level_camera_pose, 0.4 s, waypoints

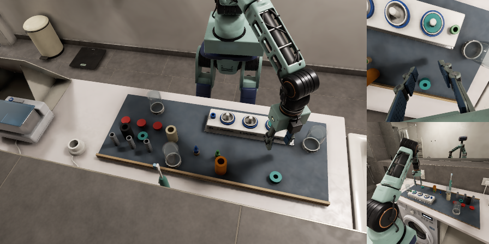R 245 804 472, 0 100 0, 97 0 25, 54. Base. Camera 914, -8 81 58, 100 9 0
R561701368500600500597500525054 B500500500

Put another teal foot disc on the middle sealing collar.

R558709346500600500599500511054
